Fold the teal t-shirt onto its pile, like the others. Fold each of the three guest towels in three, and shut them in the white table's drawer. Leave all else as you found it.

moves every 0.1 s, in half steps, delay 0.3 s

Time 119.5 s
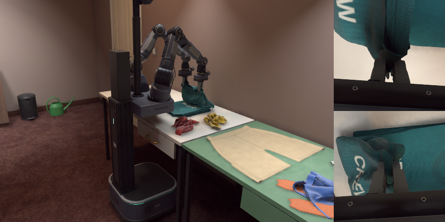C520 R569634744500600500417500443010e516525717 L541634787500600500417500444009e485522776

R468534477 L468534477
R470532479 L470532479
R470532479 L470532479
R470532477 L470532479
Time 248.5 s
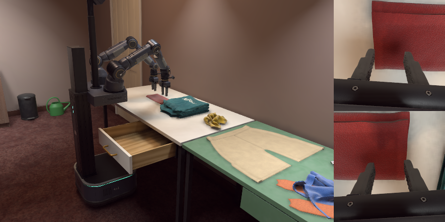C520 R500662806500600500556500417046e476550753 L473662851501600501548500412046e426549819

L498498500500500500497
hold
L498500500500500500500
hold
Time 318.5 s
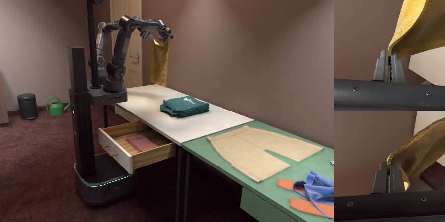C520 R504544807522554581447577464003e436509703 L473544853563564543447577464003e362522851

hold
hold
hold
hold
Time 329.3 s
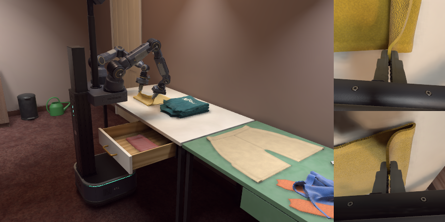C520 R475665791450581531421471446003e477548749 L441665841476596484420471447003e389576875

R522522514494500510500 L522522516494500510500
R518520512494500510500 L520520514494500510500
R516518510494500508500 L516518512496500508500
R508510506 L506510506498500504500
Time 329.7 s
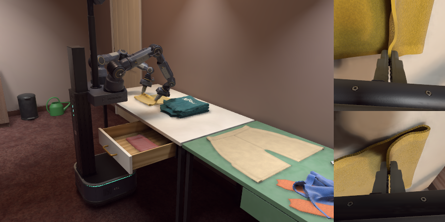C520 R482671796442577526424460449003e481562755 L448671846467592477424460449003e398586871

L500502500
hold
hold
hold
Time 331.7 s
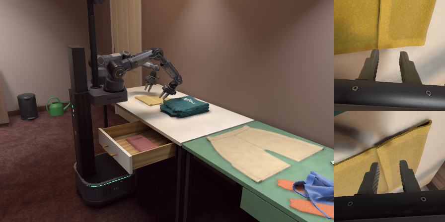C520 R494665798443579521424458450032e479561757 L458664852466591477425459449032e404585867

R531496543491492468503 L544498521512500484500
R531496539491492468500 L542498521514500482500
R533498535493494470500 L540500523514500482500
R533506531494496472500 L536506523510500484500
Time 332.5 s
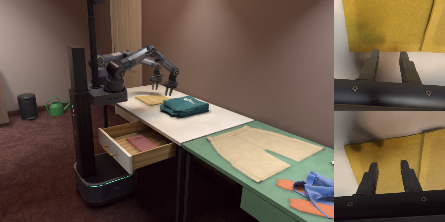C520 R508664814479598506418486445035e468561772 L476664862489599492418486445032e407582865

R522538514496500484500 L522538516506500490500
R514520508498500490500 L512522508504500494500
R504506500
hold
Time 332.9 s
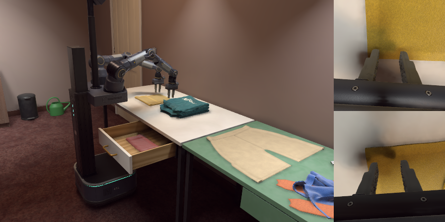C520 R514672818495600501417496444035e465569778 L483672867498600498417497444032e409588863

hold
L500498498
hold
R500502498 L500502498
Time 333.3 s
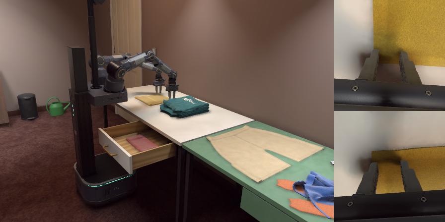C520 R516675820500600499417499444035e464573780 L484675868500600500417500444032e410590862

R500508498 L500508498
R500512500 L500512498
R502514500502500500500 L500512500
R502514498 L500514500
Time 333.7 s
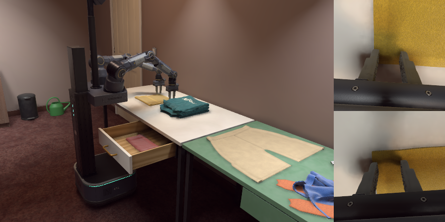C520 R516676820500600499417499444035e464573780 L485676868500600500417500444032e411591862

R502514498 L500514500
R502512498500500498497 L500512498500498502500
R500508498500500500509 L500508498
R500506498500500500500 L500506498500500500500
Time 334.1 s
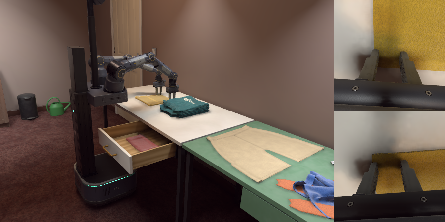C520 R517678820500600500417500444035e465576780 L485678868500600500417500444032e411592861

hold
L498504498
R498504496
L498502500
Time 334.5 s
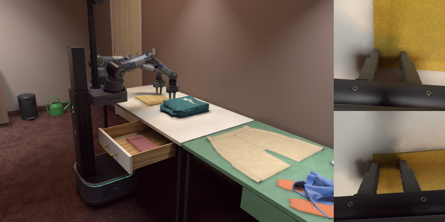C520 R517678820500600500417500444034e465577780 L485678868499600500417500444032e412593860

hold
R498504496500500500492 L498502498500500500493
R496504494 L496502496
R494502492500500500490 L494502496500500500490
R492504492 L492504494500500500490
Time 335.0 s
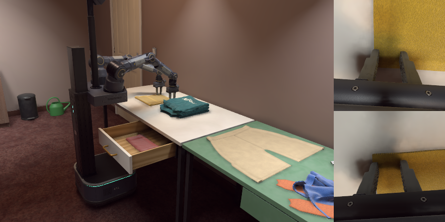C520 R517678820500600500417500444034e465576780 L485678868499600500417499444032e412593860

R492504494500500500490 L492504494500500500490
R492504492500500500490 L492502494500500500490
R494504492500500500492 L492504494500500500490
R494504492 L492504494500500500495
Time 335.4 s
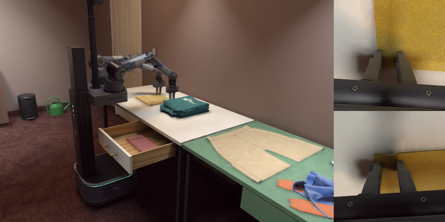C520 R516678819500600501417500444016e465575780 L484678868500600500417500444019e411592861

R492504494 L492504494500498500495
R492504492498500500495 L492504494
hold
hold
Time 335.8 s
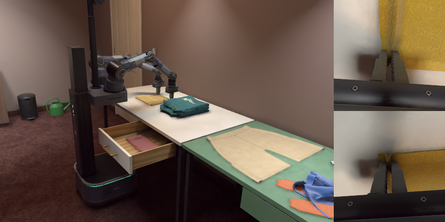C520 R516678819500600501417501444006e465574780 L483678867500600500417500444004e410591862

hold
L494502498500500500490
hold
hold
hold
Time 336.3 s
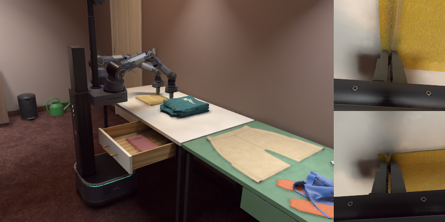C520 R515678819500600500417501444004e464573780 L483678867500600500418500443003e410591863

R494492494500502502500 L496490498500502502500
R492478492 L492478496
R488468490 L488470490
R482466486 L482466488
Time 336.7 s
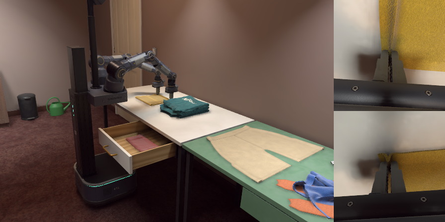C520 R515678818500600500417500444004e464573780 L483678867500600500418500443003e409591863

R478468484500500498500 L478466486502500498500
R476468482502500494500 L476468482502500494500
R472468479504500494500 L472470479504500494500
R470472477506500494500 L468472479504500494500
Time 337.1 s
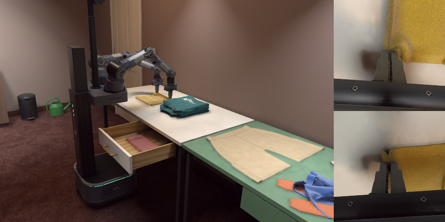C520 R512672816500600501417500444004e462566779 L480672865500600500417500444003e407586865

R468478477506500492500 L468478477506500492500
R466484475506500490500 L466484475506500490500e468470515
R464488475506500490500 L464486475508500490500e468470513
R462490475508500488500 L462488473508500488500e470466509
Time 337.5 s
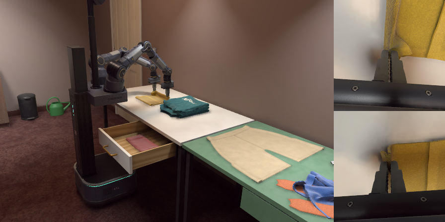C520 R506666812505600504417506444004e457554777 L474666861505600504417506444003e400577869

R462492473510500486500 L461492471510500488500e472468506
R461494471510500486500 L459494471510500488500
R461498471510500486500 L460496473510500486500
R462502473512500484500 L464502475512500484500
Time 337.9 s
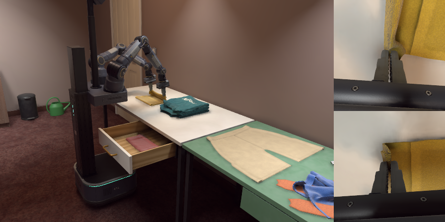C520 R497663806515598510419518445004e450541774 L465663854515598510419518445003e392567872

R462506473514502482500 L462508473512500484500
R464512475512500482500 L464510473512500484500
R466516475512500482500 L464514473512500482500
R468516477512500484500 L466516477512500482500e494528512
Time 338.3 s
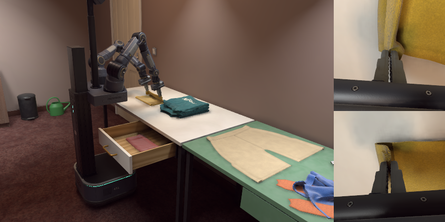C520 R488664800527595518421533447004e447536772 L456664849526595518422532447003e388561871

R468516477512500484500 L468518477512500484500
R468516479512500484500 L470516477512500486500
R472516479510500486500 L472516479510500486500
R474516478510500486500 L472516481510500486500
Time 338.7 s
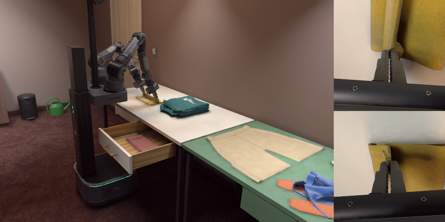C520 R481667795539588526427547451004e448538773 L449667844538589526427546450003e387565874

R474516482510500488500 L474516482510500488500
R476518482510500488500 L476518482510500488500
R478518484508500488500e493544532 L480518482508500488500
R482516486506500490500e489540530 L482514484506500490500
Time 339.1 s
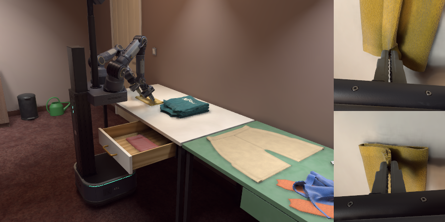C520 R475671792547583532431556454004e449543776 L443670840546583531431556454003e387572875

R488508492504500494500 L488508490504500494500
hold
hold
hold
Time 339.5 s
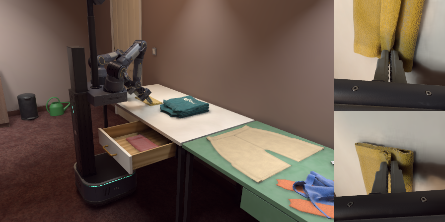C520 R471674789553577536436564457004e448552783 L439674837553577535436563456003e388583876

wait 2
R504496500500500500510 L502494502500500500510
R506492502500500500523 L506492504500500500524
R508490504 L508490504
R508490504500500500526 L508488504502500500526
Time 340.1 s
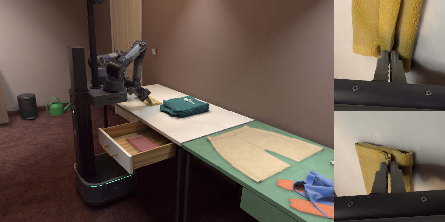C520 R471674789553577536436564457004e448553783 L439674837553577536436564457003e388584876

R506488504 L506488504
R504490502 L504490502500500500500
R502494500
hold
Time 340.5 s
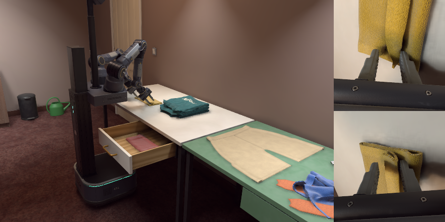C520 R473673790553577536436564457038e448551782 L440672838553577536436564457038e388582876

L500498498
hold
R498496498 L498496498
R490488492 L490488492
R484480486 L484480486500500502500
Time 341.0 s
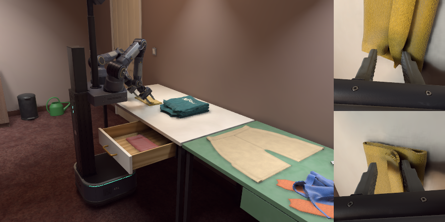C520 R473672790553577536436564457038e448549781 L441671838553577536436564457038e388580876

R486480488496500506500 L486480488496500506500
R492482494492500514500 L492482492490500512500
R498484498486500520500 L498484496486500520500
R502486498484500522497 L502486496484500524497
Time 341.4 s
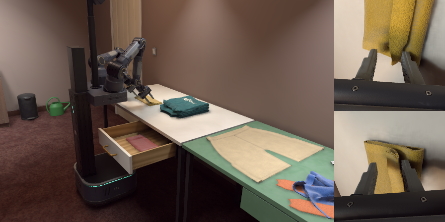C520 R471669789552578535436563457038e447547780 L439669837552578535435563457038e388578876

R502490498482500524500 L502490496482500526500e494450488
R502494500482500526500 L502494496482500526500
R504496502482500526500 L504498500482500524500
R506500504482500524500 L506500502482500524500
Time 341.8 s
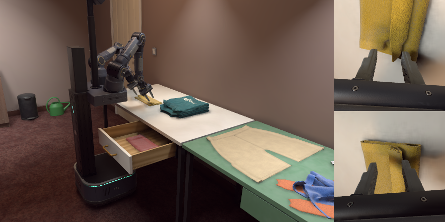C520 R471666788538589525426545450038e446535771 L439666836537590525426545450035e386565874

R508502506484498524500 L508500504484500522500
R508502506484498522500 L510502506484500522500
R510502504486500520500 L510504506486500520500
R508500504488500516500 L508502504488500516500
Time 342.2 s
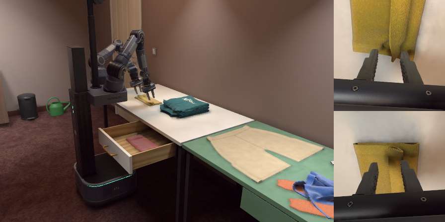C520 R472666790519597514420524445035e445533770 L440665837519597513419524446035e386559871

R504500500494500510500 L504500502492500510500
R500500500
hold
hold
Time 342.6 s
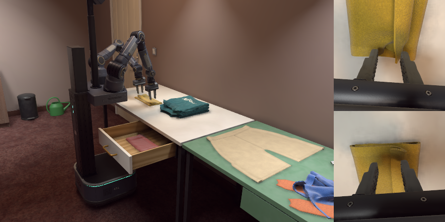C520 R474666791508600506418510444035e444535772 L442666838508600505418509444035e387560871

L494504490498500506496
L488508484494500510493
L486512484492500512500
L488514486492498512500
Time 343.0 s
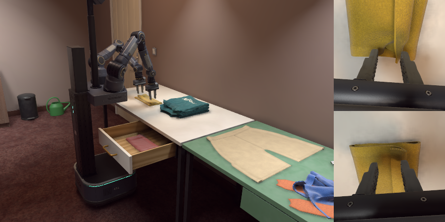C520 R474666791507600506418509444035e445535772 L442667837505600504417507444035e388561872

L494518490494500508500
L496520494
L498522498500500500500
L498518498
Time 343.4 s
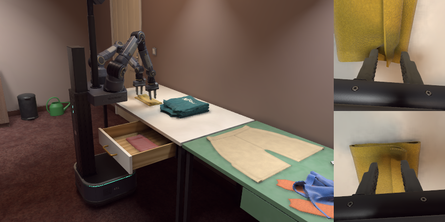C520 R474666791507600506418509444035e445535772 L440670835497600498417497444033e390565872

L498510498
Le500510502
hold
hold
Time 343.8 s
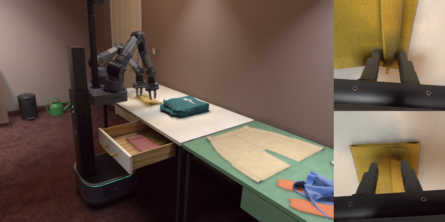C520 R474666791507600506418509444035e445535772 L439674835497600498417497444028e391567872

hold
L500498498500500500490
L500498498500500500490
L498498498500500500490
L498498498
L498498498500500500490
L500498498500500500491
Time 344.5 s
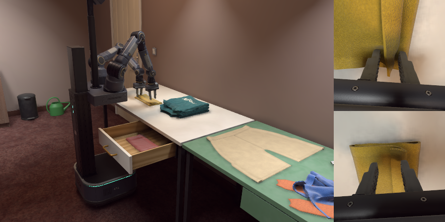C520 R474666791507600506418509444035e445535772 L440674835497600498417497444028e391568873

L500498498500500500492
hold
L498498498500500500495
hold
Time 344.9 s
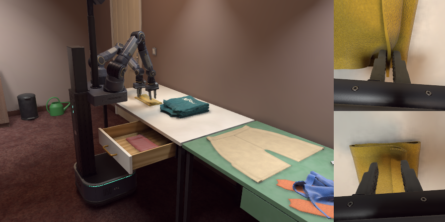C520 R474666791507600506418509444035e445535772 L439674835497600498417496444007e391568873

hold
hold
hold
L498496498506500492500
L496494498510500486500
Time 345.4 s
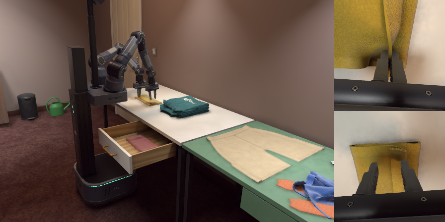C520 R474666791507600506418509444035e445535772 L439674835497600498417496444003e390568873

L496492498514500482500
L496492496516500480500
L496492496516500478500
L494494496516500478500e496498502
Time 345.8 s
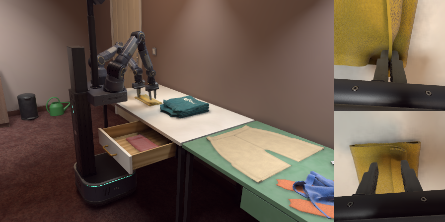C520 R474666791507600506418509444035e445535772 L439673835504600503418505444003e390566872

L492494496518500476500
L494496496518500476500
L494498496518500476500
L494498496518500474500
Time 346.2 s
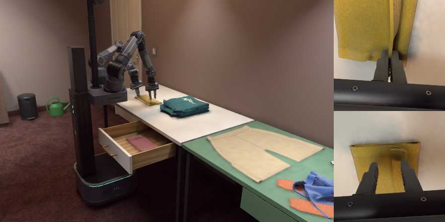C520 R474666791507600506418509444035e445535772 L438672834523596516421528446003e390563871

L494498496518500474500
L494500494518500474500
L496500494518500476500
L494500494518500478500
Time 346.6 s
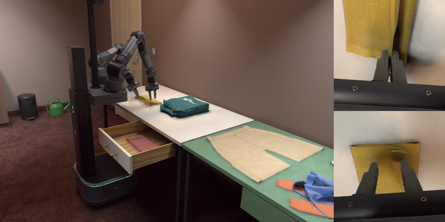C520 R474666791507600506418509444035e445535772 L436672834540587528428549451003e390571873

L494502496514500482500
L496502496508500488500e514528494
L494508488506502492500e563482461
L494506488506502492500e622428406
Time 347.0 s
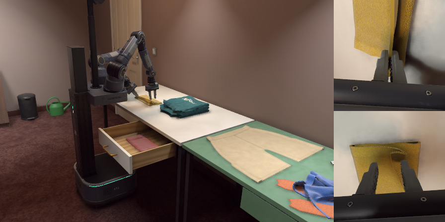C520 R474666791507600506418509444035e445535772 L435672833553577536437564457003e393580874

L496500498508500492500e645410353
L498496504510498490500e631430338
L500494504508498492500e574472393
hold
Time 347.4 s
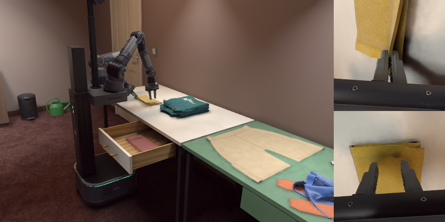C520 R474666791507600506418509444035e445535772 L434673831560570539442572461003e415572855

hold
hold
hold
L502494500500498500514
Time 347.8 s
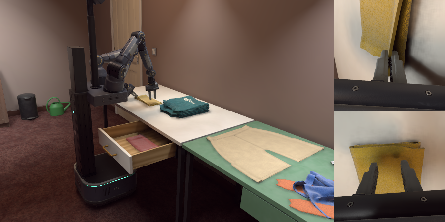C520 R474666791507600506418509444035e445535772 L434673832562566542445575463003e424568841

R498498498498500500500 L504490502498498502522
R498498498496496502500 L498488498492500508500
R498500498496490504503 L490486494486500516524
R498500498494486508500 L482484486484500520500
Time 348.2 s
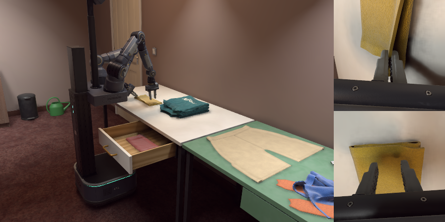C520 R474666791507600505418509444035e445535772 L435672832561567542444574462003e424566841

R496498498492480510500 L476482480484500520510
R498498500494476506500 L482484486484492516500
R498500500496474502500 L490486494482484510500e470452497
R500500502498474500500 L498488498482478506500
